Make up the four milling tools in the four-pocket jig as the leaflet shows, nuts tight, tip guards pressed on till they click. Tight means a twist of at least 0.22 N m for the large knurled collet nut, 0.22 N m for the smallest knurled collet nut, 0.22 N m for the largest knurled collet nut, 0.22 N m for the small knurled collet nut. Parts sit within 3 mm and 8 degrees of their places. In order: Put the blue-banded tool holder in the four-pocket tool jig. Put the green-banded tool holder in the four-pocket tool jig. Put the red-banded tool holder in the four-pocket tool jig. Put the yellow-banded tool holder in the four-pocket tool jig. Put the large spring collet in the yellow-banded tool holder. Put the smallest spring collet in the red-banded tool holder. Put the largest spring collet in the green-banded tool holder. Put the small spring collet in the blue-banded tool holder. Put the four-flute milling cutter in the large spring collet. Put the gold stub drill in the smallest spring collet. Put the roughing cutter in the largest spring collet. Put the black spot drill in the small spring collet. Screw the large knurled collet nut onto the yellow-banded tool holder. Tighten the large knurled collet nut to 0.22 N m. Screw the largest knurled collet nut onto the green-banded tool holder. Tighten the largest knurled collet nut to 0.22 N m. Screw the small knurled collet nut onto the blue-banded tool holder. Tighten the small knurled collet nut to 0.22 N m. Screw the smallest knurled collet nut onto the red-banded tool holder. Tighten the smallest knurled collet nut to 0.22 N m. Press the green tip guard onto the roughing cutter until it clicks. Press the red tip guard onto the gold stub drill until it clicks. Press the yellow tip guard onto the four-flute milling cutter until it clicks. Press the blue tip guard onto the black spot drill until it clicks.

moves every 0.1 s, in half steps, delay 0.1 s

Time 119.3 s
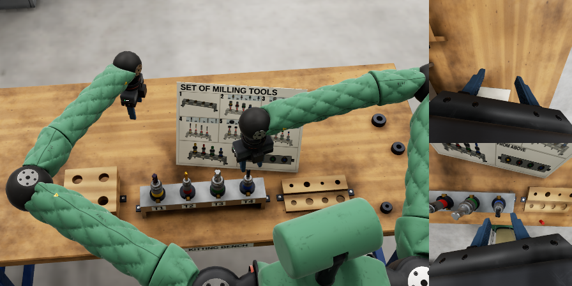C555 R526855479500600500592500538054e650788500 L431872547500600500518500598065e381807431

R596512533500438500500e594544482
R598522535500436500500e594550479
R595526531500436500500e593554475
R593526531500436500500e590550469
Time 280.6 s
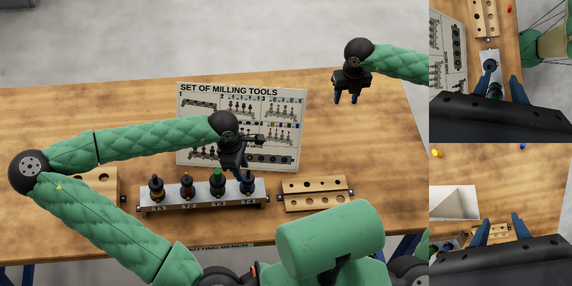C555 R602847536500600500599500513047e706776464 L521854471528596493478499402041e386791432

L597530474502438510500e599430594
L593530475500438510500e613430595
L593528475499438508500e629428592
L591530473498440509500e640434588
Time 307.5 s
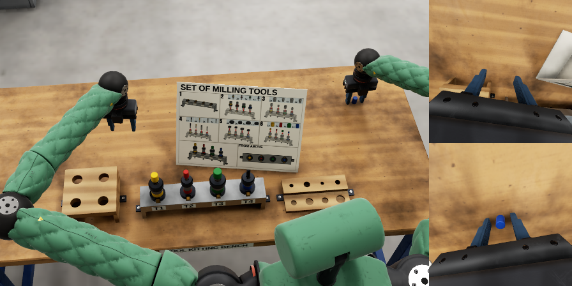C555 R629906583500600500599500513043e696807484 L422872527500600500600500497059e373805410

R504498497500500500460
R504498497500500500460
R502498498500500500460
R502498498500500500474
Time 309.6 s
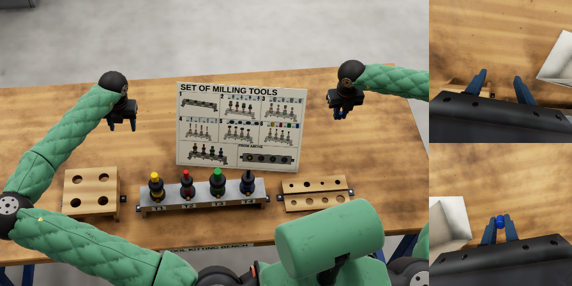C555 R602877541500600501599500513017e703786472 L422872527500600500600500497059e373805410

R426470430e457472522
R424468431e451470523
R424470433e448474526
R425472435e446476526
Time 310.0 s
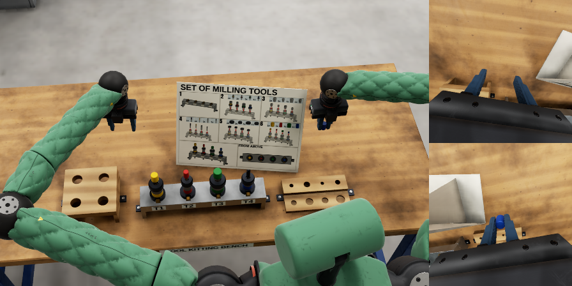C555 R586870525500600501599500513017e696779474 L422872527500600500600500497059e373805410

R423470437e440474527
R421470437e434474529
R421470437
R419468438
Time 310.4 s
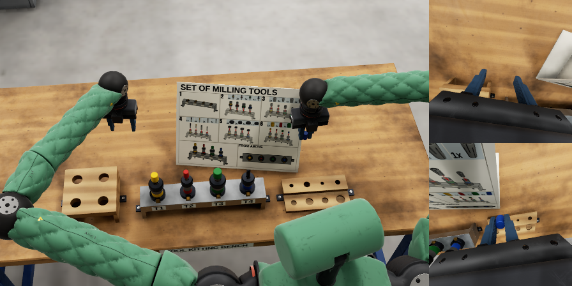C555 R568865512500600500599500513017e685771479 L422872527500600500600500497059e373805410

R421470437
R421470437e422474521
R421470437e416470518
R421470437
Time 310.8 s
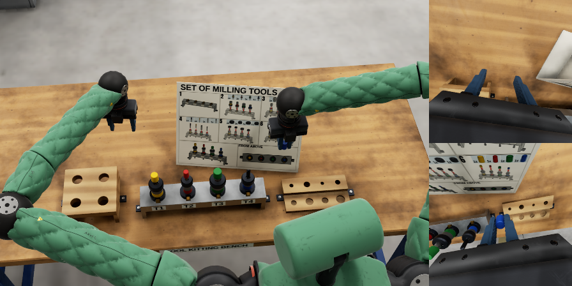C555 R550858498500600500599500513017e669764482 L422872527500600500600500497059e373805410

R422472439
R422476439
R433492447
R447510457
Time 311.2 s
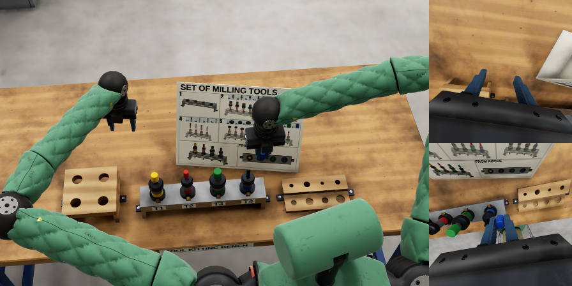C555 R532853485500600500599500513017e652757485 L422872527500600500600500497059e373805410

R469522473
R487524486e468512514
R499514494
R504502497
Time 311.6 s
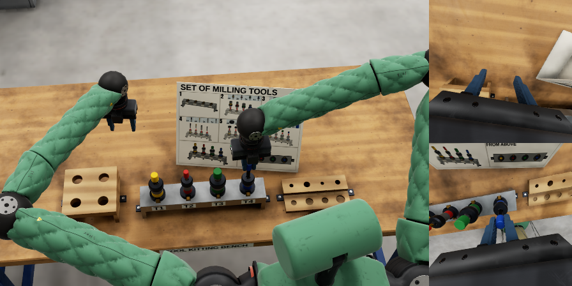C555 R524857478500600500599500513017e642757487 L422872527500600500600500497059e373805411

hold
hold
hold
R502502500
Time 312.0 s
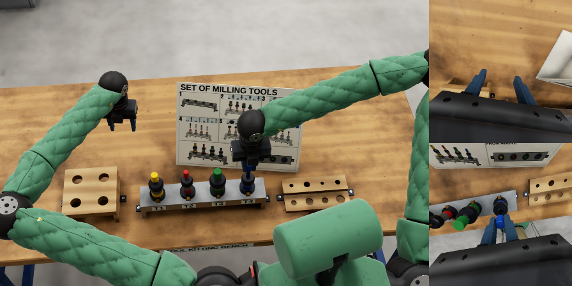C555 R524858478500600500599500513017e642757487 L422872527500600500600500497059e373805410

R502506500
R502508498
R502508498
R502508498
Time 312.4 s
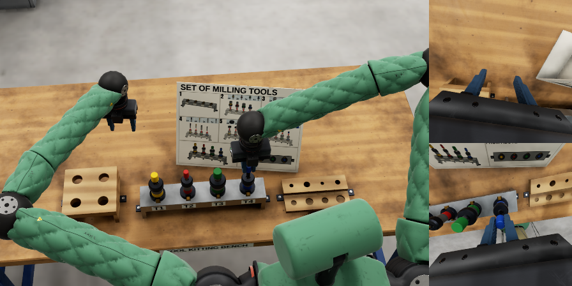C555 R524860478500600500599500513017e641758487 L422872527500600500600500497059e373805410

R504508497
R504508497
R502506498
R502506498
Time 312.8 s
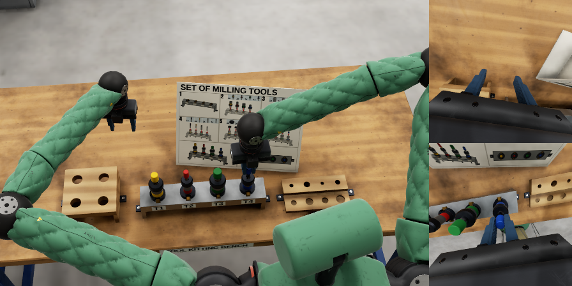C555 R524862479500600500599500513017e641759488 L422872527500600500600500497059e373805410

R502508498
R502508498
R502508498
R502508498
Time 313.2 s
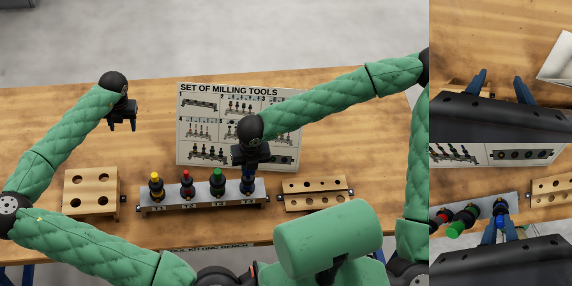C555 R524864479500600500599500513017e640760489 L422872527500600500600500497059e373805410

R504510497
R504514497
R502518498
R502522498
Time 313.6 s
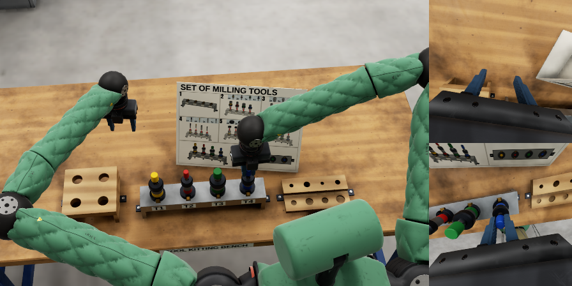C555 R524864478500600500599500513017e640760489 L422872527500600501600500497059e373805410

R502498498
hold
hold
hold
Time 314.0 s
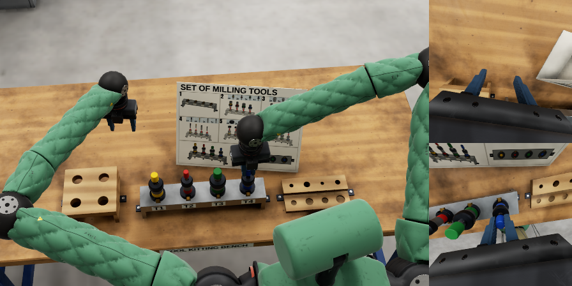C555 R524864479500600500599500513017e640760489 L422872527500600500600500497059e373805411

hold
hold
R502498498500500500516
hold
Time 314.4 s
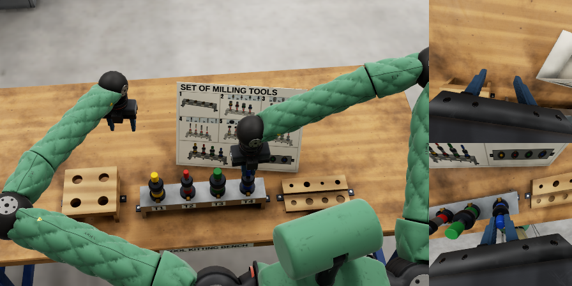C555 R524864479500600500599500513017e640760489 L422872527500600500600500497059e373805410

hold
hold
R504486497
R504464497
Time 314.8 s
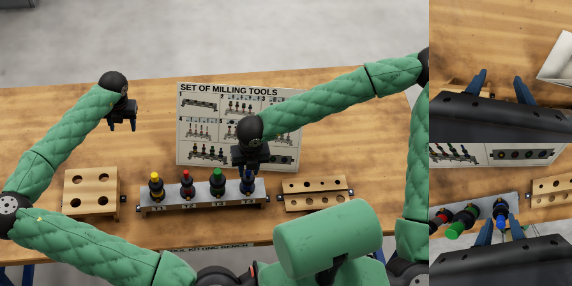C555 R524864479500600500599500513033e640760489 L422872527500600500600500497059e373805410

R507446497500500500520
R518436497
R540438497500500500527
R566450494
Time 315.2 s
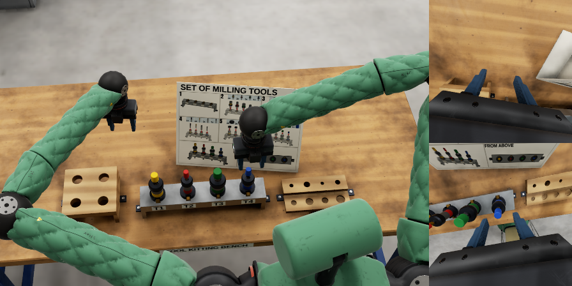C555 R526852478500600500599500513063e644756486 L422872527500600500600500497059e373805410

R578466494e573496476
R574478494
R560488493
R542494494500500500500
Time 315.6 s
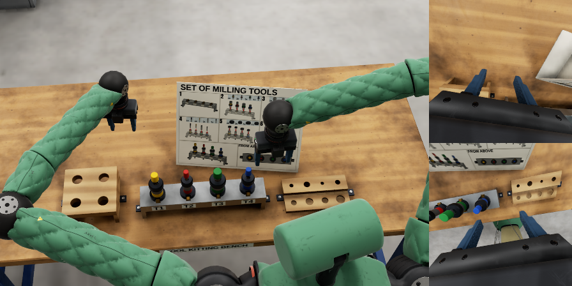C555 R542846477500600500599500513080e661754479 L423872527500600500600500497059e373805410

R526494497
hold
hold
hold
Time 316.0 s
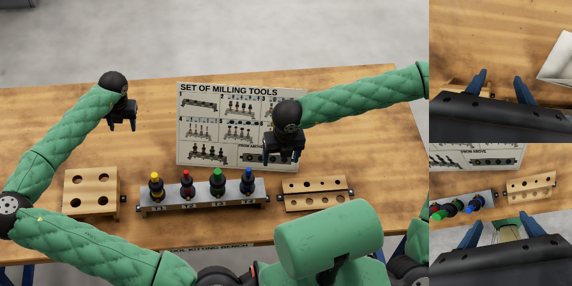C555 R546846477500600500599500513080e668755477 L422872527500600500600500497059e373805410

hold
hold
hold
hold
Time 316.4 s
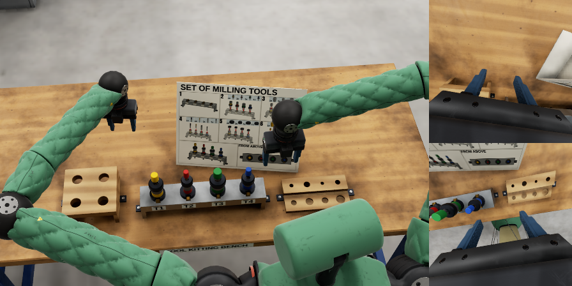C555 R546846477500600500599500513080e668755477 L422872527500600500600500497059e373805410

hold
hold
hold
hold
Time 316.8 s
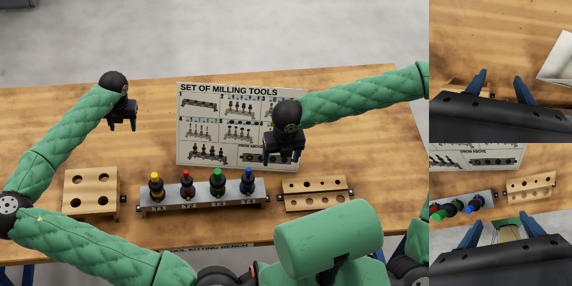C555 R546846477500600500599500513080e668755477 L422872527500600500600500497059e373805410

done
